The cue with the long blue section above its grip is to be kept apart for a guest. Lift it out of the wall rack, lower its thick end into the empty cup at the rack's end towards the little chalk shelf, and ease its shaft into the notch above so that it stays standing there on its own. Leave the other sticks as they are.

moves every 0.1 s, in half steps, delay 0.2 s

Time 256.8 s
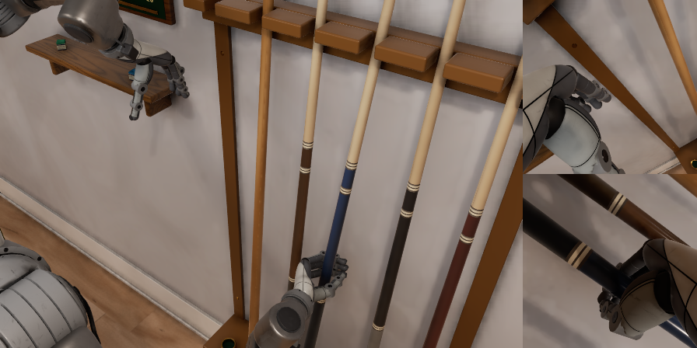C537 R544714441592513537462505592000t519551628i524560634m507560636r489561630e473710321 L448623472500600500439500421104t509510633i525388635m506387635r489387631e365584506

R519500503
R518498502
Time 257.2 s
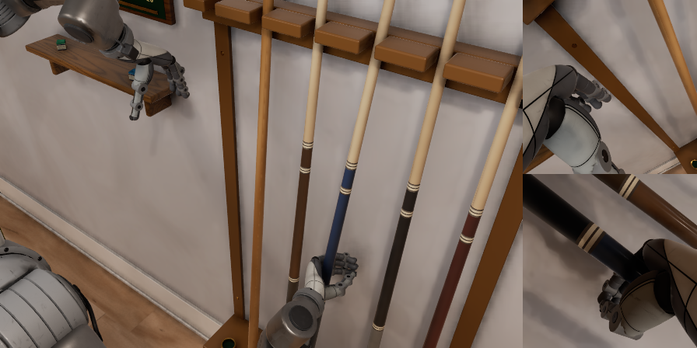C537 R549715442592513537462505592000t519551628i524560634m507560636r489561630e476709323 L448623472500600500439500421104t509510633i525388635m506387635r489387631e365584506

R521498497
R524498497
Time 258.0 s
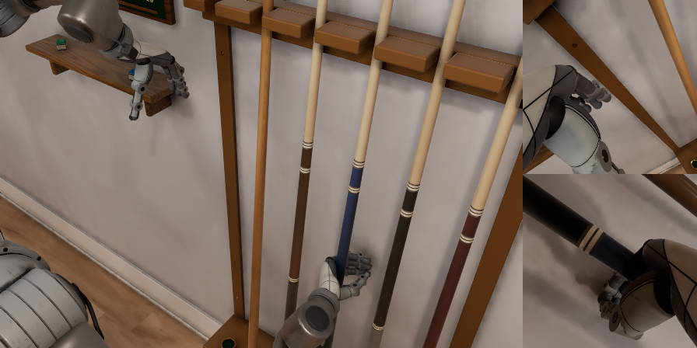C537 R557714441592513537462505593000t519551628i524560634m507560636r489561630e480707324 L448623472500600500439500421104t509510633i525388635m506387635r489387631e365584506

R506498499
hold
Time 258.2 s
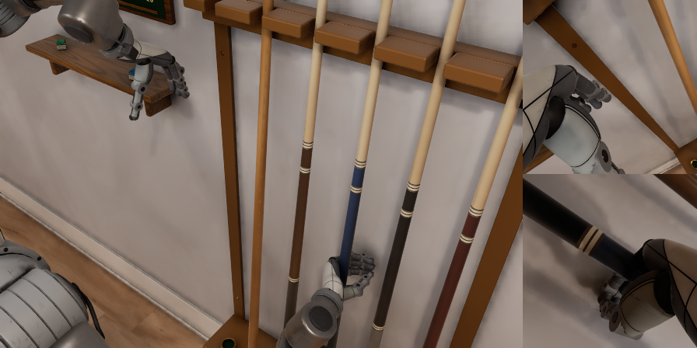C537 R558714441592513537462505593000t519551628i524560634m507560636r489561630e480707324 L448623472500600500439500421104t509510633i525388635m506387635r489387631e365584506

hold
R501500498
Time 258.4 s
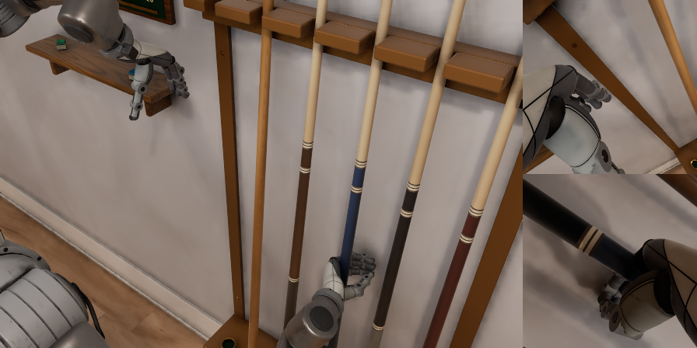C537 R558714441592513537462505592000t519551628i524560634m507560636r489561630e480707324 L448623472500600500439500421104t509510633i525388635m506387635r489387631e365584506

hold
Rt497485506i501504502m499505499r500504501
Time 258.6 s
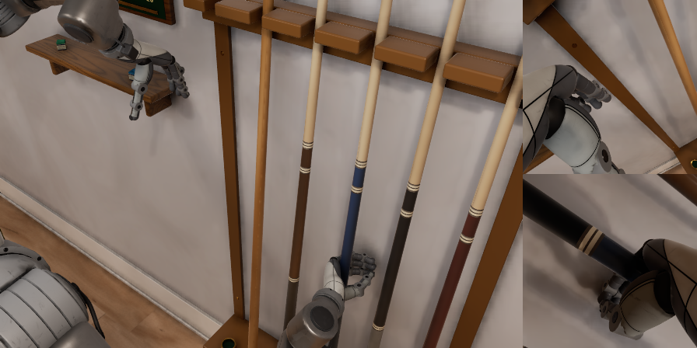C537 R558714441592513537462505592000t519551628i524560634m507560636r489561630e480707324 L448623472500600500439500421104t509510633i525388635m506387635r489387631e365584506

R497496498t496482506i501508502m499509499r500508501
R494494498t496480505i500511501m500511499r500511501
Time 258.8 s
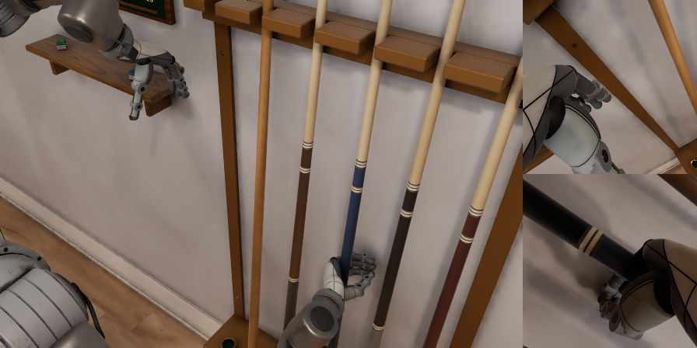C537 R558714441592513537462505593000t519550629i524561634m507560636r489562630e480707324 L448623472500600500439500421104t509510633i525388635m506387635r489387631e365584506

R488492499500498500500t497485501i500512500m500512500r500511501
R481490499500494500500t498489500i500510500m500510500r500510500
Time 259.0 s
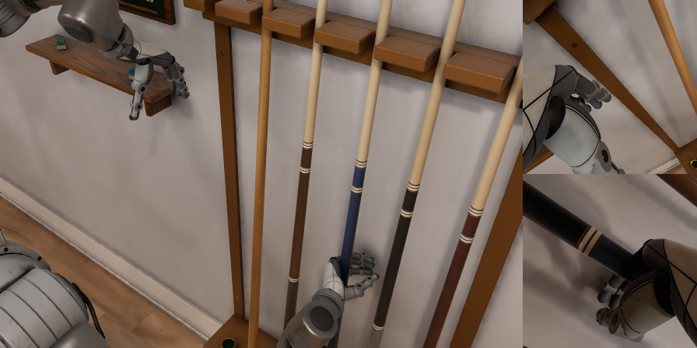C537 R557714441592513537462505593020t516533634i525569635m506569635r489570631e480706324 L448623472500600500439500421104t509510633i525388635m506387635r489387631e365584506

R478486500502490501500
R480484501502486501500
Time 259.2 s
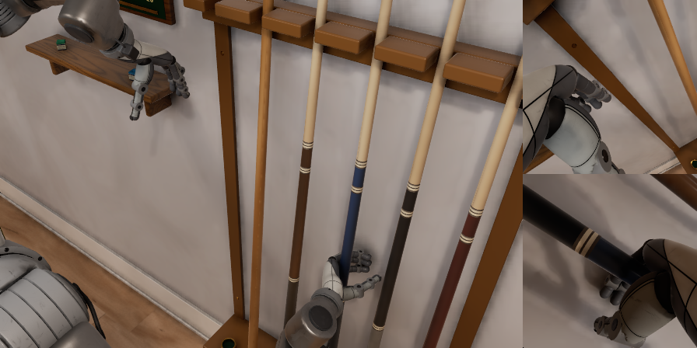C537 R556713441591513538461505592031t515527634i525574635m506575635r489575631e481706322 L448623472500600500439500421104t509510633i525388635m506387635r489387631e365584506

R482482502502482501500r500501500
R484480502502480501500
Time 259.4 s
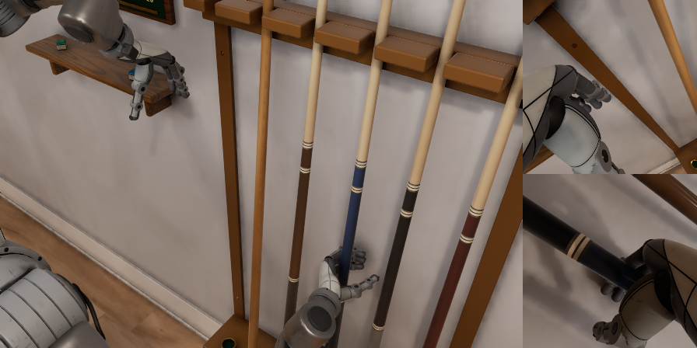C537 R553711441589513544455504589037t514524634i525577635m506578635r489578631e482704320 L448623472500600500439500421104t509510633i525388635m506387635r489387631e365584506

R486480500501478503500
R487478498501478503500
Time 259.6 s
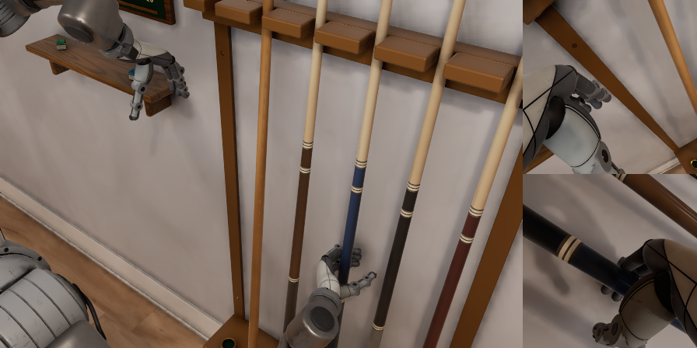C537 R552710442586514549450503586037t514524634i525577635m506578635r489578631e485700317 L448623472500600500439500421104t509510633i525388635m506387635r489387631e365584506

R487478498500478500500
R486480495502476501500
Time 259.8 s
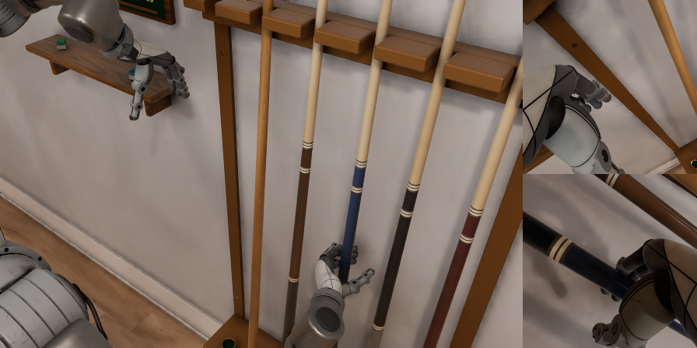C537 R551708442582514556443502582037t514524634i525577635m506578635r489578631e489696315 L448623472500600500439500421104t509510633i525388635m506387635r489387631e365584506

R483480493502478501500
R479480488502482501500
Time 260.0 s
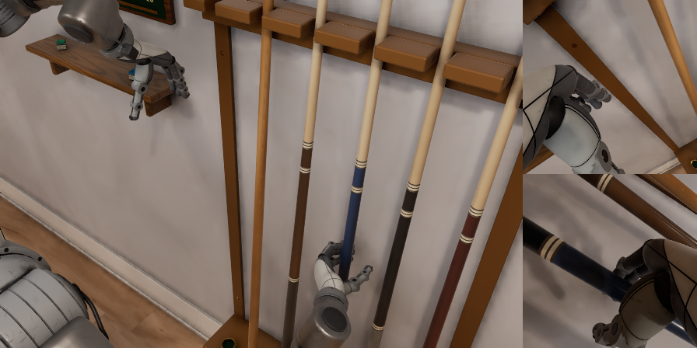C537 R549706442576514563436502577037t514524634i525577635m506578635r489578631e492691313 L448623472500600500439500421104t509510633i525388635m506387635r489387631e365584506

R475480483500484500500
R472480481500488500500
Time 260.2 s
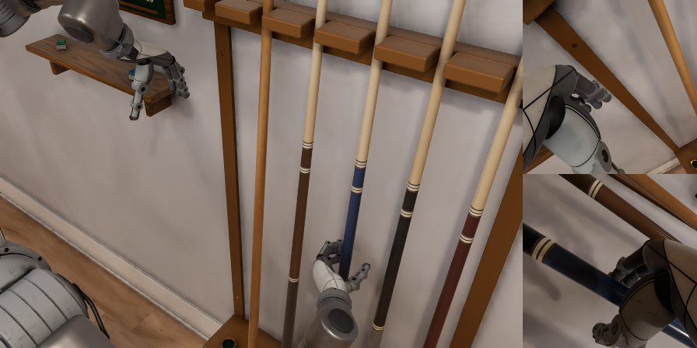C537 R547704441572514568431501573037t514524634i525577635m506578635r489578631e493688310 L448623472500600500439500421104t509510633i525388635m506387635r489387631e365584506

R475484483500492500500
R483488486
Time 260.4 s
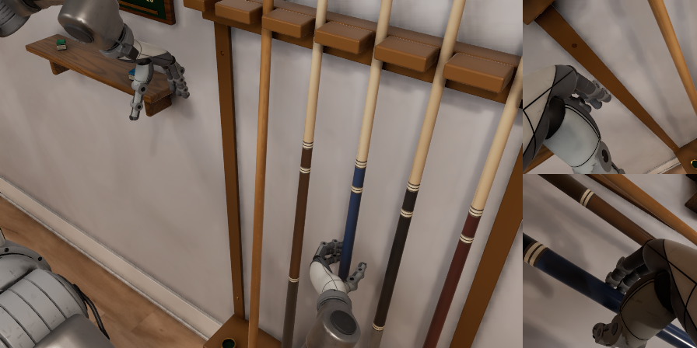C537 R544702439569514571428501569037t514524634i525577635m506578635r489578631e494685307 L448623472500600500439500421104t509510633i525388635m506387635r489387631e365584506

R490490490
R492492494
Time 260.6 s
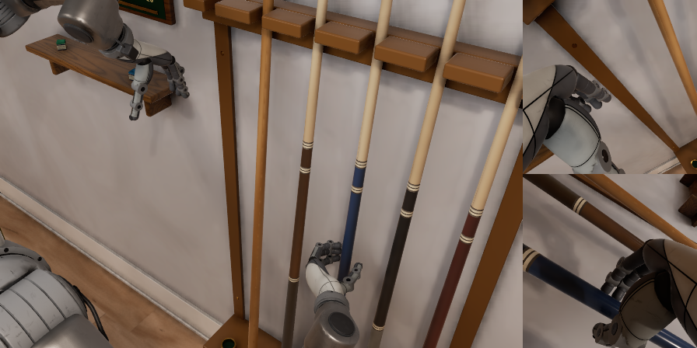C537 R542701437567515572427501568037t514524634i525577635m506578635r489578631e494684305 L448623472500600500439500421104t509510633i525388635m506387635r489387631e365584506

hold
hold
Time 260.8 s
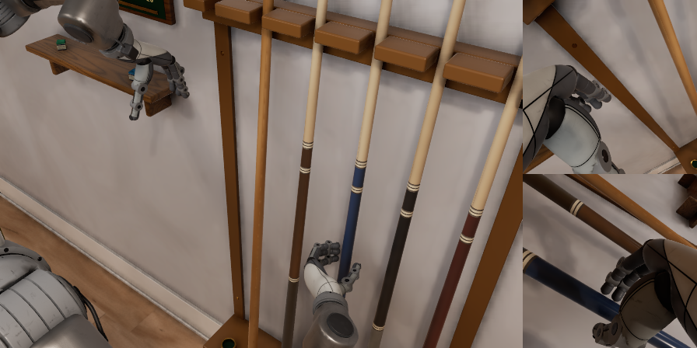C537 R541701437567515572427501568037t514524634i525577635m506578635r489578631e494684304 L448623472500600500439500421104t509510633i525388635m506387635r489387631e365584506

hold
Rt500503500i500497500m500497500r500497500
R496498499t501505500i500495500m500495500r500496500
Rr500495500
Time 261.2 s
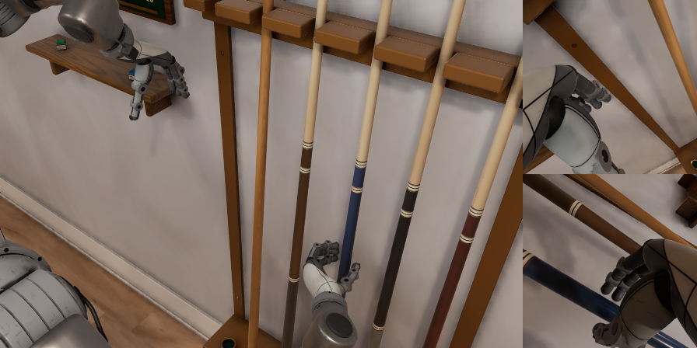C537 R541701437567515572427501568036t514524634i525577635m506577635r489578631e494684304 L448623472500600500439500421104t509510633i525388635m506387635r489387631e365584506

Rt501504500i500495500m500495500r500496500
Rt500503500i500495500m500495500r500496500
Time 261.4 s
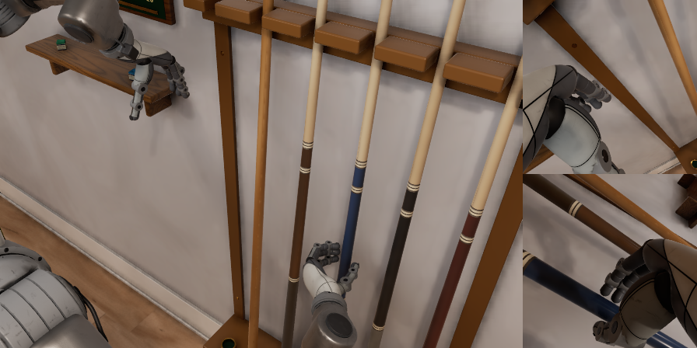C537 R541701437567515572427501568029t515528634i525573635m506573635r489574631e493684304 L448623472500600500439500421104t509510633i525388635m506387635r489387631e365584506

Rt500503500i500495500m500495500r500496500
Rt501503500i500495500m500495500r500496500
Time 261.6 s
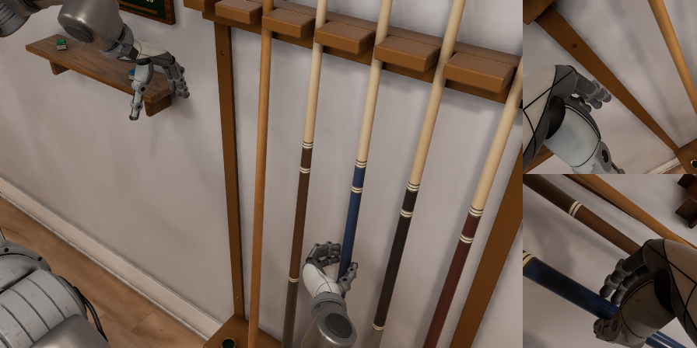C537 R541701437567514572427501568025t515530634i525570635m506571635r489572631e493684304 L448623472500600500439500421104t509510633i525388635m506387635r489387631e365584506

Rt501504500i500499500m500495500r500496500
Rt500499500i500499500m501500500r500495500
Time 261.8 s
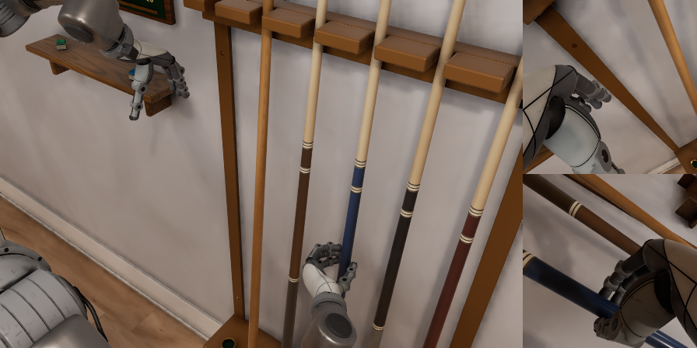C537 R541701437567515572427501568021t515530634i525568636m506568635r489569631e493684304 L448623472500600500439500421104t509510633i525388635m506387635r489387631e365584506

Rt501510498i499494498m500498499r500494500
Rt502520494i498488496m500496497
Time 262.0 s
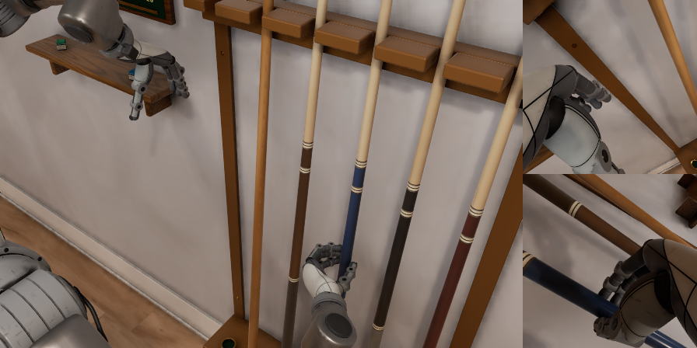C537 R541701437567514572427501568021t515530634i525568636m507567636r489567631e493684304 L448623472500600500439500421104t509510633i525388635m506387635r489387631e365584506

Rt503528490i498485494m499493496r500496499
Rt503527490i498486495m500493497r500495498
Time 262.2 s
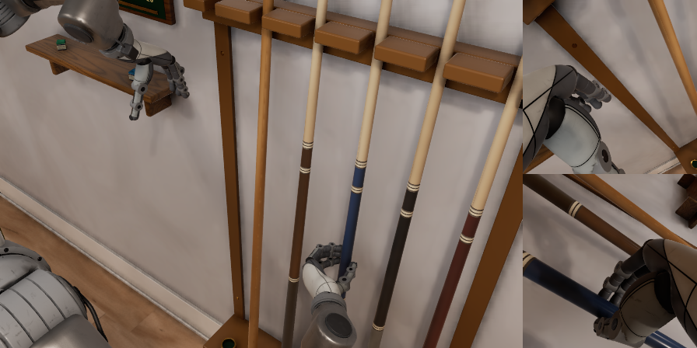C537 R541701437567514572427501568019t515531634i525566635m507567635r489566632e493684304 L448623472500600500439500421104t509510633i525388635m506387635r489387631e365584506

Rt503527490i498485495m500493498r500494498
Rt505526491m500494500
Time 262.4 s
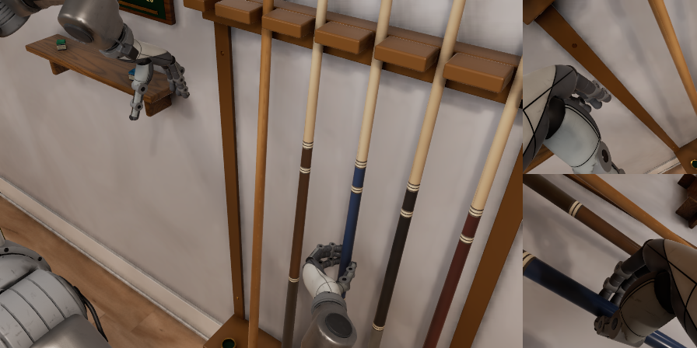C537 R541701437567514572427501568018t516532634i525566635m506566634r489566632e493684304 L448623472500600500439500421104t509510633i525388635m506387635r489387631e365584506

Ri499489497m500494501
hold
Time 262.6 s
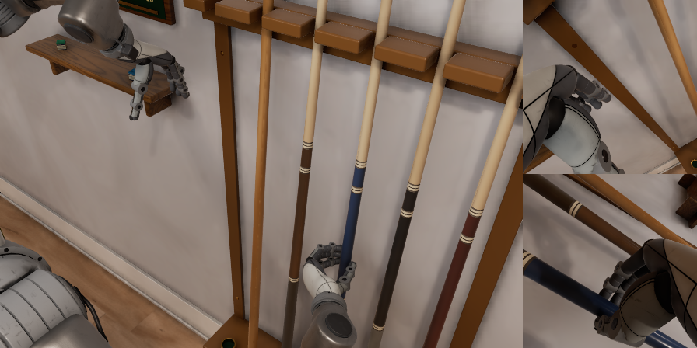C537 R541701437567514572427501568018t516532634i525566635m507566636r488566632e493684304 L448623472500600500439500421104t509510633i525388635m506387635r489387631e365584506

Rm500494500
Ri498488496m500494500
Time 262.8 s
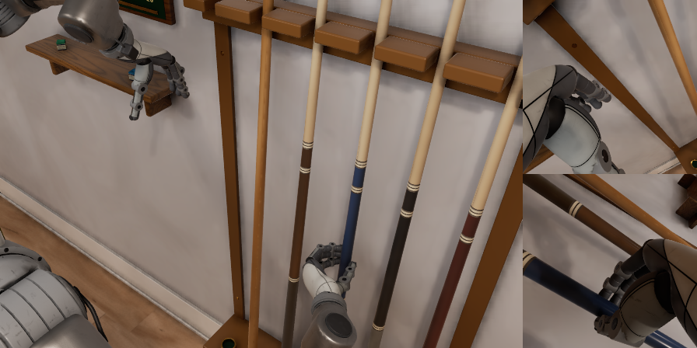C537 R541701437567514572427501568018t516532634i525567636m507566637r488566632e493684304 L448623472500600500439500421104t509510633i525388635m506387635r489387631e365584506

Rm500493499
hold
hold
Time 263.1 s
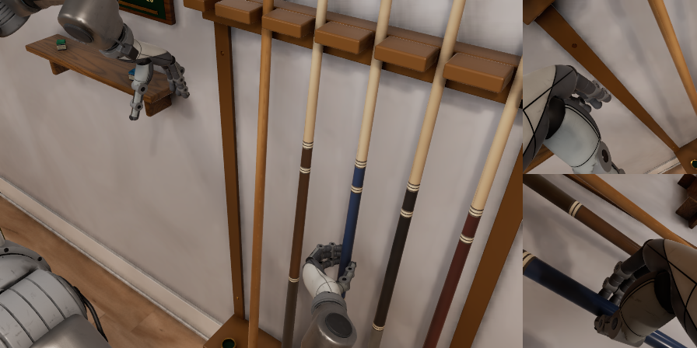C537 R541701437567515572427501568017t516533634i525567636m508566639r488567632e493684304 L448623472500600500439500421104t509510633i525388635m506387635r489387631e365584506

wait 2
R497494498
R497492498
R497486498502500501500
R496482499
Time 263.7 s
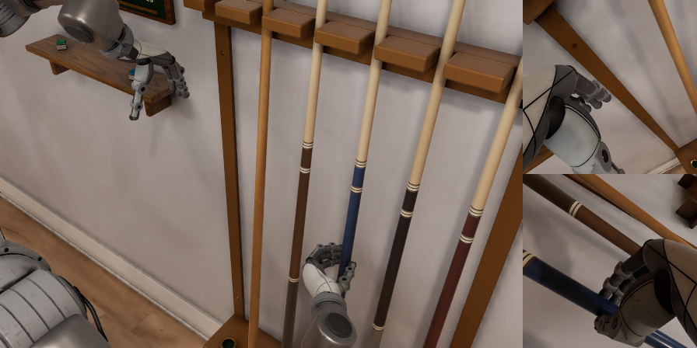C537 R541701437567515572427501568017t516533634i525567636m508566639r489567632e493683304 L448623473500600500439500421104t509510633i525388635m506387635r489387631e365584506

R496484499 L496498499
hold
